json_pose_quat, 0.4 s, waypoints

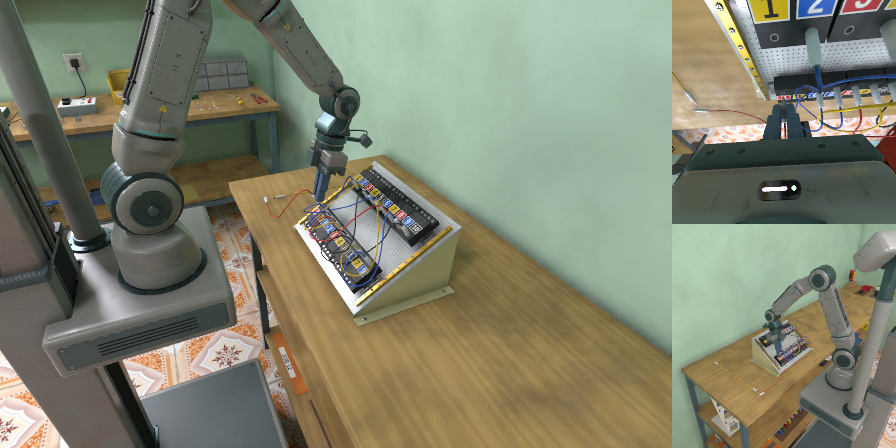R 421 76 119, -23 0 -97, 2 -100 0, 7. Base. Camera 124 -675 564, 35 76 -55, 91 -41 1
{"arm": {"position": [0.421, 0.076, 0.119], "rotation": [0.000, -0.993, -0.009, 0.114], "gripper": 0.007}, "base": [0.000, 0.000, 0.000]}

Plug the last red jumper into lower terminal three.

{"arm": {"position": [0.429, 0.075, 0.110], "rotation": [-0.001, -0.993, -0.006, 0.115], "gripper": 0.000}}
